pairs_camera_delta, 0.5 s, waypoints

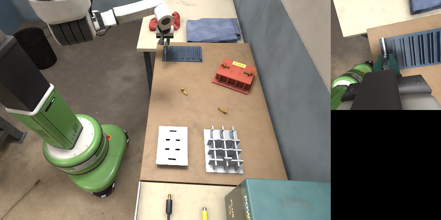R 2 -404 1163, 5 24 97, 100 3 -6, 20. Base. Camera 823, -3 -56 -83

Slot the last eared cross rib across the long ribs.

position x=+1 y=+6 z=+6 rotation rx=+0.2 ry=+0.1 rz=+0.1 | base forward=+0 left=+0 turn_left=+0.0
